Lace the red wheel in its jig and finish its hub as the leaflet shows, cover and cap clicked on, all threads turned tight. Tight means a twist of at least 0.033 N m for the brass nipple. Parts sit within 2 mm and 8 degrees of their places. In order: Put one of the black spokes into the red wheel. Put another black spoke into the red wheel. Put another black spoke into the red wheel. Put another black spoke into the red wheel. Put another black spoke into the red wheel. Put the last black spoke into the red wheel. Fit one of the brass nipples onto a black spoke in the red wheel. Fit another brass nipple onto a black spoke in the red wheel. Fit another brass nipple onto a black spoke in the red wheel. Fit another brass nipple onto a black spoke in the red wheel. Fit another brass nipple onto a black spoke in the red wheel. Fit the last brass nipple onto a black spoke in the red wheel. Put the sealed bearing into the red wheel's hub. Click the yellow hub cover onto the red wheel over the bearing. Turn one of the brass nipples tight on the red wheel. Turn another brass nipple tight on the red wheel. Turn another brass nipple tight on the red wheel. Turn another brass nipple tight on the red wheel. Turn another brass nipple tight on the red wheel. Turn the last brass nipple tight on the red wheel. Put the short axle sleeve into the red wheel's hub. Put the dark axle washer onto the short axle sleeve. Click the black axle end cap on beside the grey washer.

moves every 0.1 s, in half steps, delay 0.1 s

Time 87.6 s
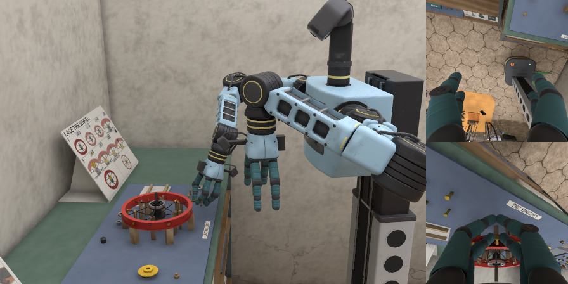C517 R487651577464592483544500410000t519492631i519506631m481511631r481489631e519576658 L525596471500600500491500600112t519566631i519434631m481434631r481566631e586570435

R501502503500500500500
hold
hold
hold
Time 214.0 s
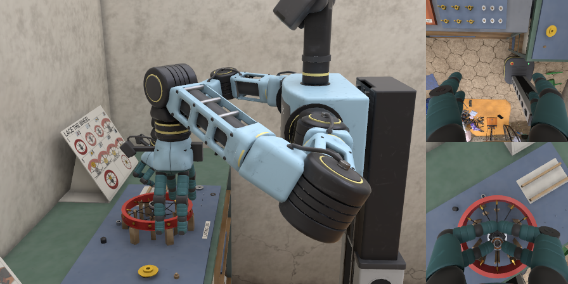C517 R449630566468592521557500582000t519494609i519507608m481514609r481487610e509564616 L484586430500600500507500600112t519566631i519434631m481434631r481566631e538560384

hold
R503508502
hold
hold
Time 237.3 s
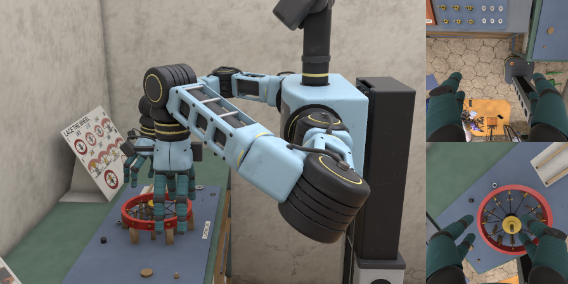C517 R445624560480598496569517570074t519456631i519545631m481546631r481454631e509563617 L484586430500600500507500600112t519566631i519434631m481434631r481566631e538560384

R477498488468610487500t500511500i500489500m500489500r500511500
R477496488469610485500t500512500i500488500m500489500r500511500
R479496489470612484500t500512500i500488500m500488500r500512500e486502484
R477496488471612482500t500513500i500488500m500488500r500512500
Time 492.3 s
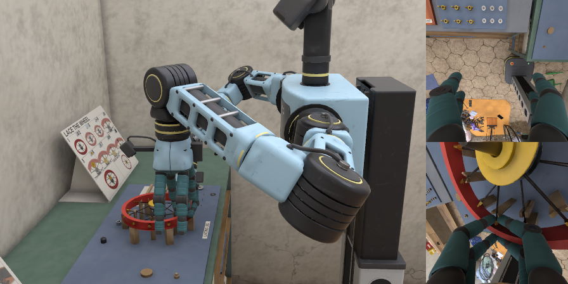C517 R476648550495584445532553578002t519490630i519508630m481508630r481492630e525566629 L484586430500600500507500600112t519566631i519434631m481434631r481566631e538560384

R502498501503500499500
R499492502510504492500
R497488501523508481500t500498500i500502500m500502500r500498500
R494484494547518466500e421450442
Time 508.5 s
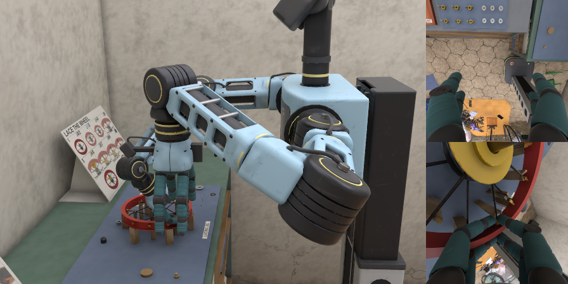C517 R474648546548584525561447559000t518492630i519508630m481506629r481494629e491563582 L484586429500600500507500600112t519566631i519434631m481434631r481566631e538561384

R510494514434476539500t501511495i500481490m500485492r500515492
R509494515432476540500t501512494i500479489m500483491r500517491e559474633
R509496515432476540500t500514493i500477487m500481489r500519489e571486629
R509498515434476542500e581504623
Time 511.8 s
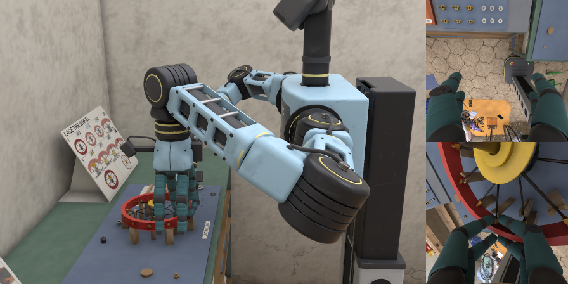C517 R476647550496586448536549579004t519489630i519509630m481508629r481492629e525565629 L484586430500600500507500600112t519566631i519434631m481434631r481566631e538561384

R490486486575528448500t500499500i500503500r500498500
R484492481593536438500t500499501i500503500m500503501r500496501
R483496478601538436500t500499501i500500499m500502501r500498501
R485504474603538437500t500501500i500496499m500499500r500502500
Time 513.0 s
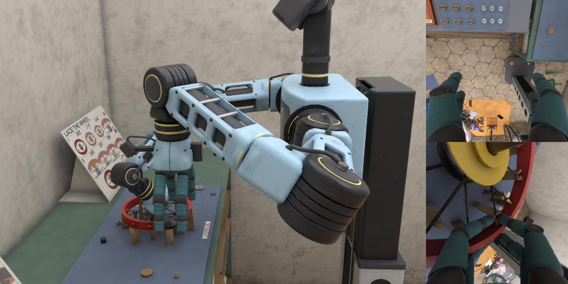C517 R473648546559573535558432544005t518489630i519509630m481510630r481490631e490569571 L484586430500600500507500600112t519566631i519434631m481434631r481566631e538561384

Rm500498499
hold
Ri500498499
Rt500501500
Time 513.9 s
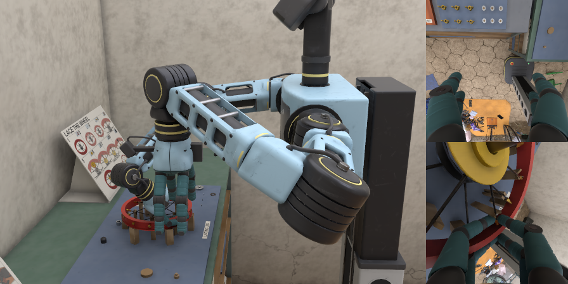C517 R474648546559573535558432544002t518490630i519508630m481507629r481494629e490569571 L484586430500600500507500600112t519566631i519434631m481434631r481566631e538561384

R504498505486494508500m500487494r500513494
R506494506471490517500t500509496i500484492m500486493r500514493e503458556 Le498500499
R506492509455484526500t500510496i500483491m500485492r500515492e511442589
R510492511442480532500t500511495i500480490m500482491r500517491e524440616
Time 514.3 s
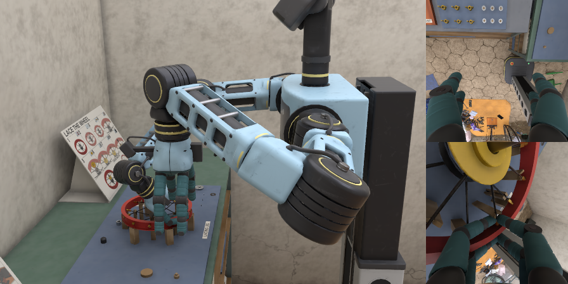C517 R474648546555577532559437550000t518492629i519507629m481506629r481495629e491566575 L484586430500600500507500600112t519566631i519434631m481434631r481566631e538561384

R510492514435478537500t500513494i500478488m500480489r500519489
R510492514432476540500
R510494514432476540500
R511496512434476542500i500479488
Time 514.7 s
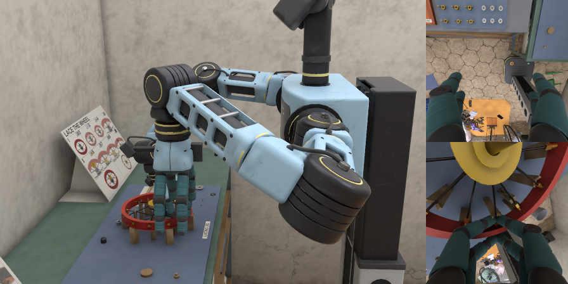C517 R475648547534594507561472574000t518492630i519507629m481506629r481495629e496557596 L484586430500600500507500600112t519566631i519434631m481434631r481566631e538560384

R510498514434476542500
R510498514435476544500
R510500514437476545500
R509504512437476545500
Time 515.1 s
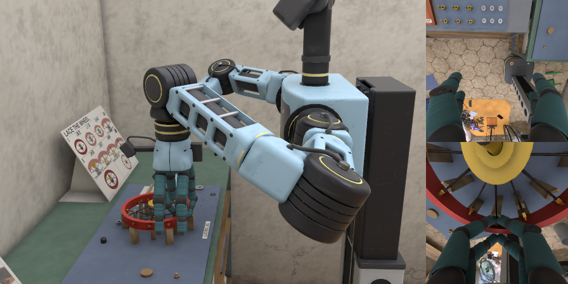C517 R475647549511596473550518584000t518492630i519507629m481506629r481495629e510559618 L484586430500600500507500600112t519566631i519434631m481434631r481566631e538560384

R509506512438476546500
R507506511442478544500
R505506510452484539500
R504506509465490530500
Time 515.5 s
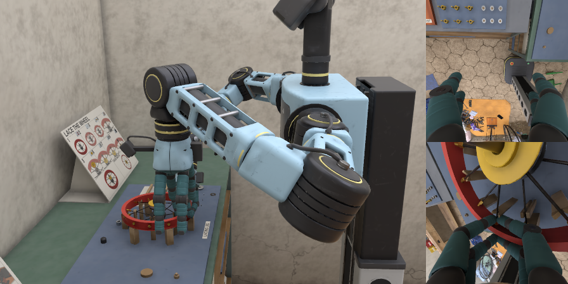C517 R476648550492578438525562574000t519492629i519507630m481506629r481495629e531570632 L484586430500600500507500600112t519566631i519434631m481434631r481566631e538560384

R503502507479494518500
R501500503495498504500
R500498500512504489500
R499496497524510480500
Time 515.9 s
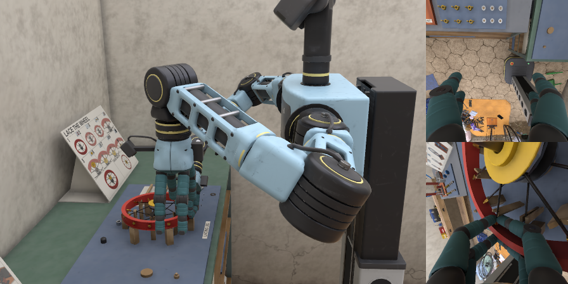C517 R477648550487569429516572567000t519492630i519507630m481506629r481495629e534572633 L485586430500600500507500600112t519566631i519434631m481434631r481566631e538560384

R498494496532512475500e450464478
R499492497531512477500
R499494497521508485500
hold
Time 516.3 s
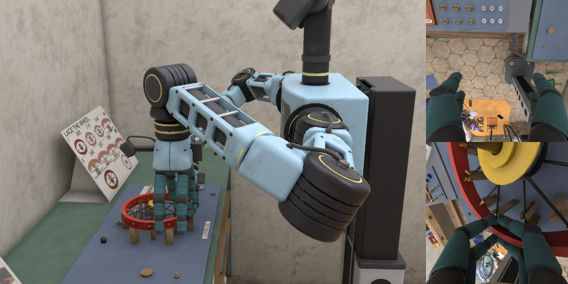C517 R476648550494582443531556577000t518492630i519507630m481506629r481495629e526566630 L484586430500600500507500600112t519566631i519434631m481434631r481566631e538560384

hold
hold
hold
Rt500511495i500481490m500483491r500517491
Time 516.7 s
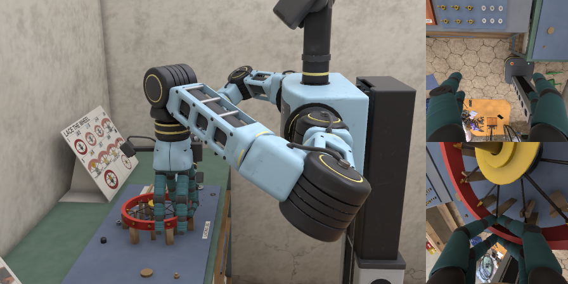C517 R476648550495583445532553578000t518492630i519507630m481506629r481495629e525566629 L484586430500600500507500600112t519566631i519434631m481434631r481566631e538560384

Rt500505498i500492496m500493497r500507497
Rt500499500i500501500m500501500r500499500
Rt500498500i500502500m500502500r500498500
hold
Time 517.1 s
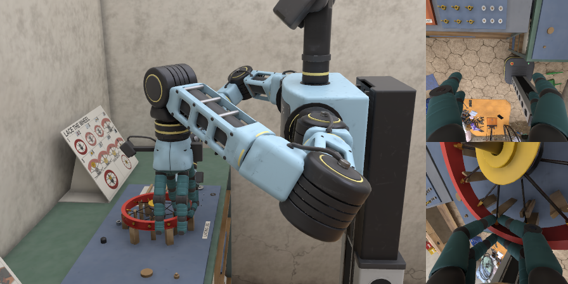C517 R476648550495583445532553578002t518491630i519509630m481507630r481494630e525566629 L484586430500600500507500600112t519566631i519434631m481434631r481566631e538560384

hold
hold
R501494503508502495500
R499490502518506486500t500499500i500501500m500501500r500499500
R498486496540514470500
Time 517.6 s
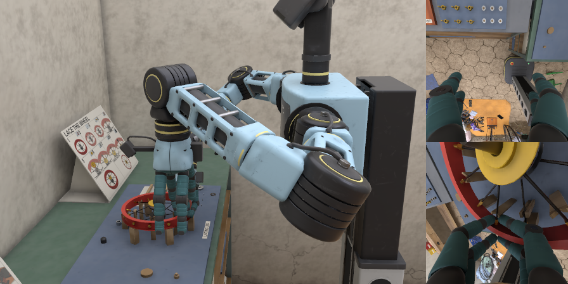C517 R476648550495584446533553578004t518490630i519510630m481508629r481493629e525565629 L484586430500600500507500600112t519566631i519434631m481434631r481566631e538560384

R493484489563524455500i500502500m500502500r500498500e394444413
R487488483585532442500t500498501i500503500m500503501r500496501e365438365
R482494479598538436500t500499501i500501500e359456321
R484500476603540437500i500501501m500502501
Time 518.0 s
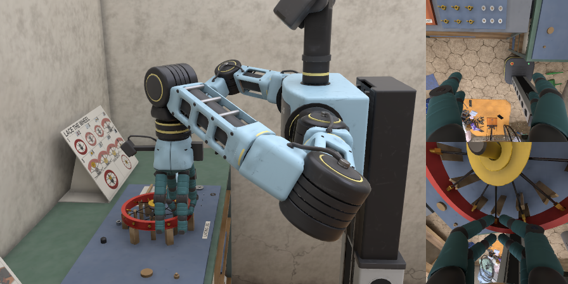C517 R475646549512596473551517584007t518489630i519511630m481510630r481491629e510558617 L484586430500600500507500600112t519566631i519434631m481434631r481566631e538560384

R487506475601536440500r500498501
R494510480587530451500m500501501
R500512486568522462500r500498501
R503512492546516475500r500496502
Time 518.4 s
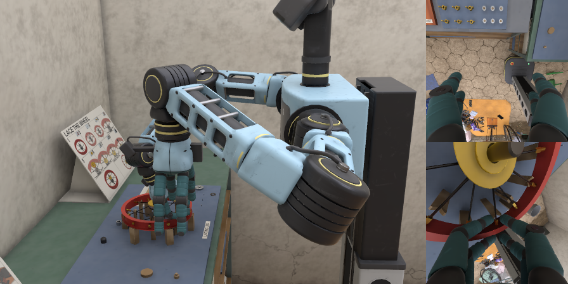C517 R473647546549583525561446558009t518488631i519512631m481512631r481490630e491563578 L484586429500600500507500600112t519566631i519434631m481434631r481566631e538561384

R506510499528508485500t500502500i500498500m500498500r500499501
R504506500514504492500t500503499i500495498m500495498r500504499
Ri500494498m500495498r500505498
Rt500502499i500495498m500496498r500505498
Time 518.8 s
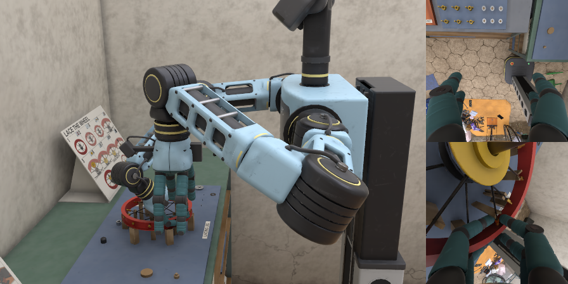C517 R473648546559573535558432545006t518489631i519511631m481511631r481488631e490568571 L484586430500600500507500600112t519566631i519434631m481434631r481566631e538561384

hold
hold
Rm500499500
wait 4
Rt500503499i500494498m500496499r500504499
Rt500508497i500487494m500489495r500511495
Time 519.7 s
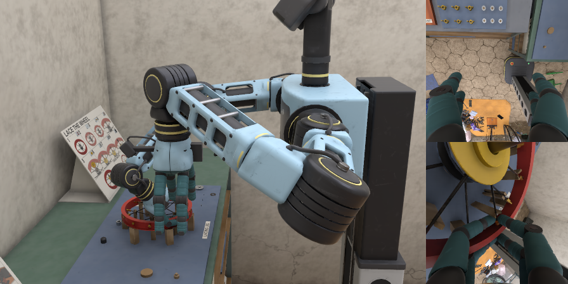C517 R473648546559573536558432544002t518490630i519509630m481507629r481493629e490568570 L484586430500600500507500600112t519566631i519434631m481434631r481566631e538561384

Rt500513494i500480490m500482491r500518491
Ri500480489m500483490r500518490
R503498502496498502500t500513494i500480489m500482490r500518490
R505496503488496509500i500479489r500519490
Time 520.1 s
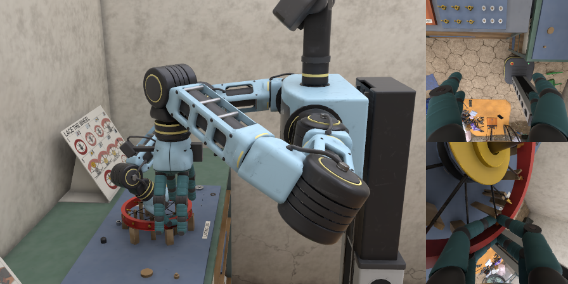C517 R473648546559573536558432544000t518492629i519507630m481505629r481494629e490568570 L484586430500600500507500600112t519566631i519434631m481434631r481566631e538561384

R507496504473492516500t500513494i500479488m500481489r500519489
R507494507456486525500i500478488e512462599
R511492509442480532500e523462625
R511492512436478538500
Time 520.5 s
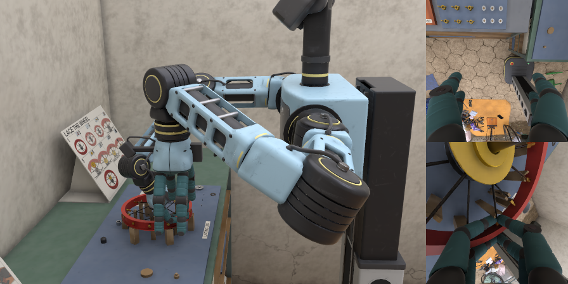C517 R474648546549584526561447558000t518492629i519507630m481505629r481495629e491563579 L484586430500600500507500600112t519566631i519434631m481434631r481566631e538561384

R511492512434476539500
R511494512434476539500
R511494512435476540500
R511498512436476543500
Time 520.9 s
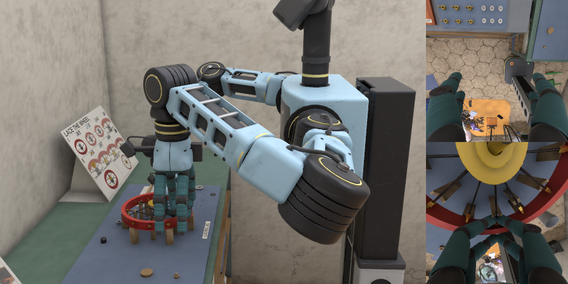C517 R475647548522597491557494582000t518492630i519507630m481505629r481495629e502558608 L484586430500600500507500600112t519566631i519434631m481434631r481566631e538561384

R510500514436476543500
R510502514438476544500
R510504514438476544500
R509506512437476545500
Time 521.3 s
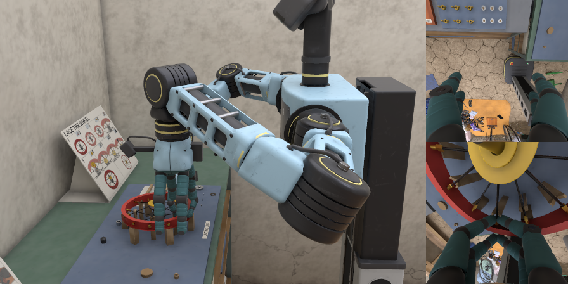C517 R476648549501590457541539583000t519492629i519507630m481505629r481495629e519564625 L484586430500600500507500600112t519566631i519434631m481434631r481566631e538561384

R509506512439478545500
R505506510450484539500
R504506509465488530500i500477486
R501504506479494518500
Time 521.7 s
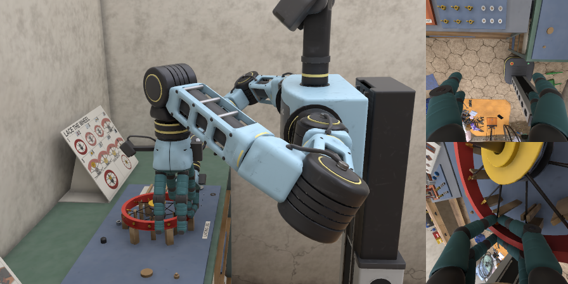C517 R476648550489573433521568571000t519493629i519508630m481505629r481495629e531571632 L484586430500600500507500600112t519566631i519434631m481434631r481566631e538561384

R502500501494498506500
R501498498511504490500
R500496496524508480500
R499494494530512474500e452462482
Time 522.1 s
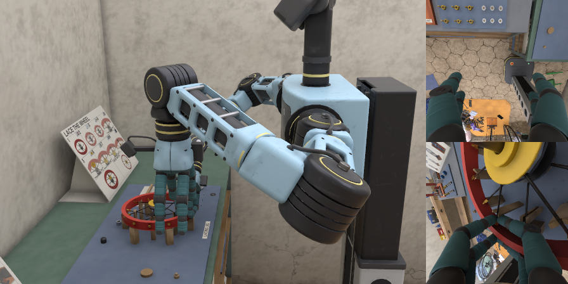C517 R476648550488572432519569570000t519493630i519507630m481505629r481495629e534572633 L484586430500600500507500600112t519566631i519434631m481434631r481566631e538561384

R499492494532512475500
R499494497522508483500
hold
hold
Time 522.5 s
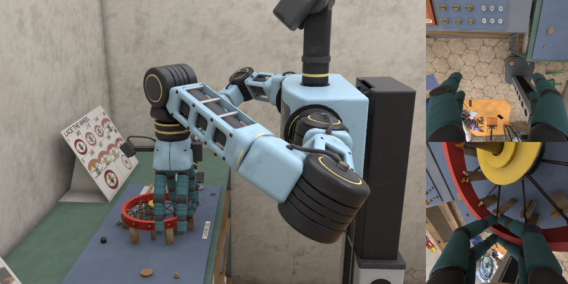C517 R476648550494583445532554578000t519493630i519507630m481505629r481495629e526567630 L484586430500600500507500600112t519566631i519434631m481434631r481566631e538561384

hold
hold
hold
hold
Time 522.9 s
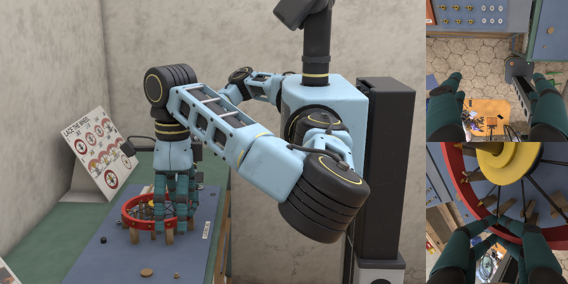C517 R476648550495583445532553578000t518493630i519507630m481505629r481495629e526566629 L484586430500600500507500600112t519566631i519434631m481434631r481566631e538561384

Rt500508496i500485492m500487493r500513493
Rt500502499i500496498m500497498r500503498
Rt500498500i500502500m500502500r500498500
Rt500498500i500502500m500502500r500498500
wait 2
R502498501504502498500
R502494501512504491500
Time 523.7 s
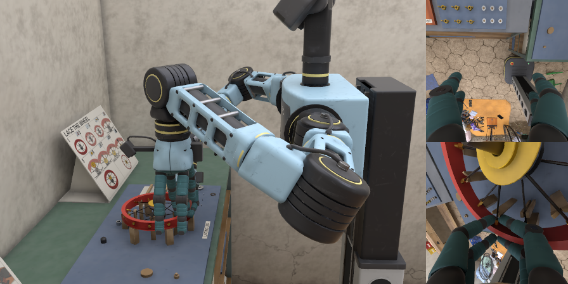C517 R476648550495583445532553578004t519490630i519510630m481508629r481492629e526566629 L484586430500600500507500600112t519566631i519434631m481434631r481566631e538561384

R498488499526510481500t500499500i500501500m500501500r500499500
R494484494548520464500
R490484486571528450500i500502500m500502500r500498500
R486490482590534438500t500498501i500503500m500504501r500496501
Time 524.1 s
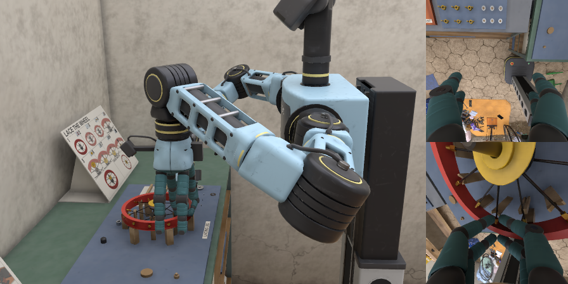C517 R476646550504592461544533583006t519489630i519511630m481508629r481491629e514561622 L485586430500600500507500600112t519566631i519434631m481434631r481566631e538561384

R481496477601538436500t500499501i500501500m500503501r500497501
R485502474603538437500m500503502
R490508475596534444500r500499501
R497512482580528455500i500500501m500501501
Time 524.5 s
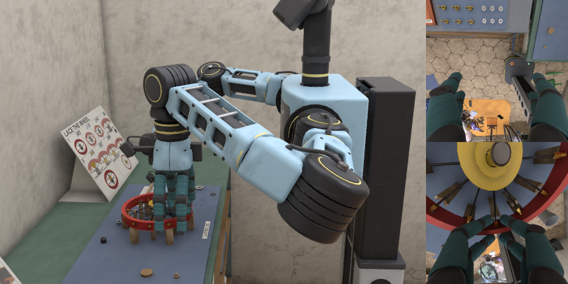C517 R473646548534594505561474575009t518487631i519512630m481511630r481489630e497559599 L484586430500600500507500600112t519566631i519434631m481434631r481566631e538561384

R502514489559520469500r500497502
R503510495539512479500
R506506499522506488500i500499499m500498499r500499500
R506502499t500503499i500495498m500495498r500505498
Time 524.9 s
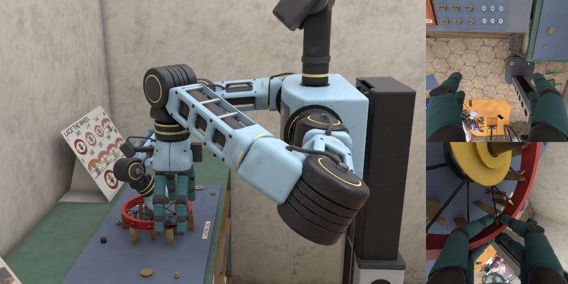C517 R473648546557576533559435548009t518488631i519512631m481512631r481488631e491568574 L484586430500600500507500600112t519566631i519434631m481434631r481566631e538561384

Rm500495498
R503500502502500501500
R503500502
hold
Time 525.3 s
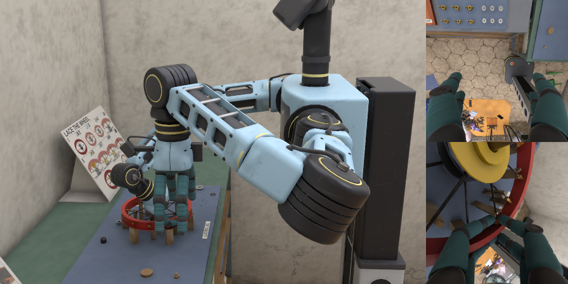C517 R474648546559573536558431544003t518490630i519509630m481508629r481492629e491570571 L484586430500600500507500600112t519566631i519434631m481434631r481566631e538561384

Rm500499500
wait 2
Rt500503499i500496499m500497499r500503499
Rt500507497i500489495m500490496r500510496
Rt500513494i500481490m500482491r500518491
Rt500514493i500479488m500480489r500519489
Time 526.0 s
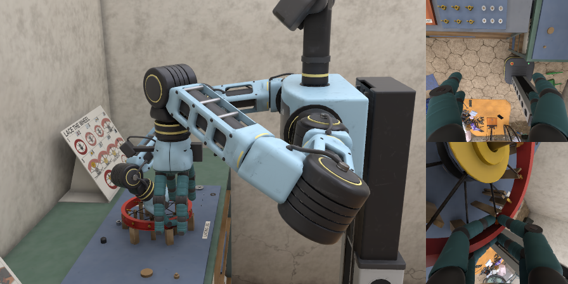C517 R474648546559573536558431544001t518491630i519508630m481506629r481494629e490570571 L484586430500600500507500600112t519566631i519434631m481434631r481566631e538561384

R502498501499500502500r500519489
R502498504490496505500
R504496505478492512500
R506494509460486522500i500479488
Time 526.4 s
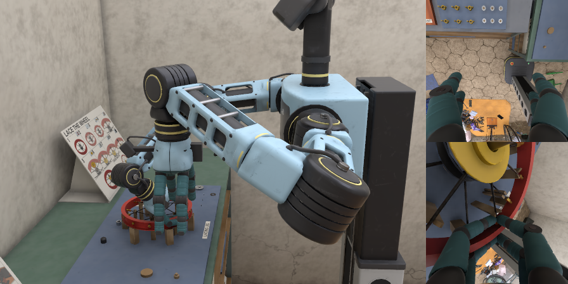C517 R474648546558574535559433545000t518492629i519507629m481505629r481495629e490569572 L484586430500600500507500600112t519566631i519434631m481434631r481566631e538561384

R508492510446482530500e520442611
R509492512437480536500e532446626
R510492514434478539500
R510494514432476540500
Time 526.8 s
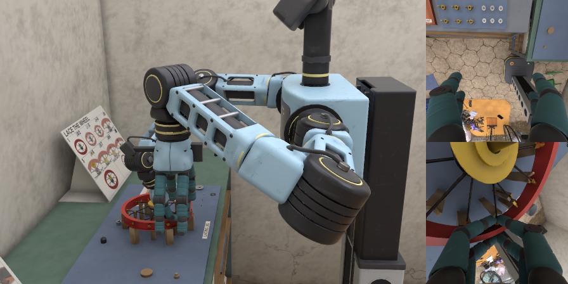C517 R474648547542589518562458566000t518492629i519507629m481505629r481495629e493561589 L484586430500600500507500600112t519566631i519434631m481434631r481566631e538561384

R510494514434474542500
R511496512434474542500
R510498514436476543500
R510502514435476544500
